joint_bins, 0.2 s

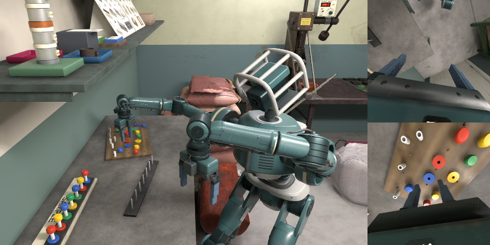R joints 86 99 -75 72 -93 101 51, 267 -695 71, -1 -1 -100, -98 -19 1, 45. L joints 124 12 -102 68 -58 98 -125, 492 43 232, 0 0 -100, 0 100 0, 110. Torso joints 244. Base. Camera 1004 509 752, -64 -66 -40, -72 70 0

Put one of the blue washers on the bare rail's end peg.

126 129 125 128 130 123 128 104 128 128 128 128 128 128 128 255 128 128 128 128
